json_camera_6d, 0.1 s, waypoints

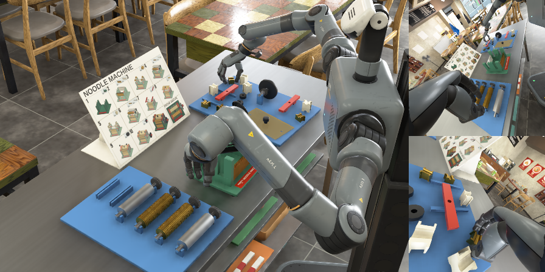R 116 -247 2283, 0 81 58, -99 7 -9, 33, tips 17 22 124, 26 71 125, 6 72 124, -15 72 121. L 1 100 1269, 1 81 59, 25 57 -78, 15, tips 17 -31 123, 25 -62 125, 6 -63 124, -14 -63 121. Base. Camera 1172, 0 -81 -59
{"right": {"position": [0.116, -0.247, 2.283], "rotation": [0.119, 0.580, -0.806, -0.993, 0.072, -0.095], "gripper": 0.033, "thumb": [0.017, 0.022, 0.124], "index": [0.026, 0.071, 0.125], "middle": [0.006, 0.072, 0.124], "ring": [-0.015, 0.072, 0.121]}, "left": {"position": [0.001, 0.100, 1.269], "rotation": [0.969, -0.152, 0.197, 0.249, 0.569, -0.784], "gripper": 0.015, "thumb": [0.017, -0.031, 0.123], "index": [0.025, -0.062, 0.125], "middle": [0.006, -0.063, 0.124], "ring": [-0.014, -0.063, 0.121]}, "base": [0.000, 0.000, 0.000]}

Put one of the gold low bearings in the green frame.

{"right": {"position": [0.116, -0.246, 2.284], "rotation": [0.120, 0.580, -0.806, -0.993, 0.072, -0.096], "gripper": 0.026, "thumb": [0.017, 0.028, 0.124], "index": [0.025, 0.065, 0.125], "middle": [0.006, 0.067, 0.124], "ring": [-0.014, 0.066, 0.121]}, "left": {"position": [0.001, 0.099, 1.270], "rotation": [0.969, -0.152, 0.197, 0.249, 0.569, -0.784], "gripper": 0.016, "thumb": [0.017, -0.031, 0.123], "index": [0.025, -0.062, 0.125], "middle": [0.006, -0.063, 0.125], "ring": [-0.014, -0.063, 0.121]}, "base": [0.000, 0.000, 0.001]}
